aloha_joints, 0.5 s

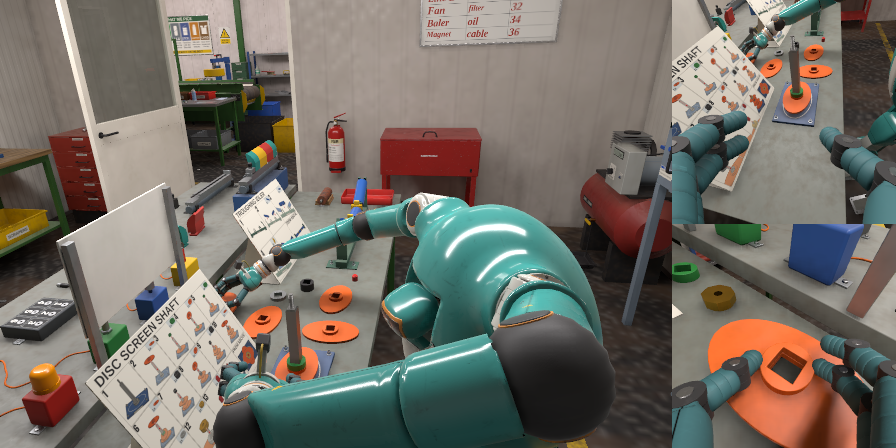R joints 26 66 -27 67 126 -22 19, 597 -517 833, 84 23 -49, 34 -93 15, 45, tips 0 -27 147, 12 39 146, -12 32 148. L joints 127 82 -132 104 7 54 154, 432 161 1094, -3 -88 -48, -98 13 -17, 61, tips 0 40 146, 12 -39 147, -12 -38 146. Torso joints 477. Base. Camera 386 726 1580, -12 -92 -38, -99 15 -4
[2.222, 1.429, -2.307, 1.814, 0.116, 0.940, 2.679, 0.48, 0.000, 0.040, 0.146, 0.012, -0.039, 0.147, -0.012, -0.038, 0.146, 0.458, 1.158, -0.469, 1.166, 2.192, -0.377, 0.337, 0.36, 0.000, -0.027, 0.147, 0.012, 0.039, 0.146, -0.012, 0.032, 0.148, 0.477, 0.000, 0.000, 0.000]

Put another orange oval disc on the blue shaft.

[2.230, 1.434, -2.308, 1.817, 0.112, 0.940, 2.684, 0.48, 0.000, 0.040, 0.146, 0.012, -0.039, 0.147, -0.012, -0.039, 0.147, 0.371, 1.374, -0.346, 1.430, 2.305, -0.596, 0.305, 0.24, 0.000, -0.017, 0.144, 0.012, 0.038, 0.146, -0.012, 0.018, 0.146, 0.476, 0.000, 0.000, 0.000]
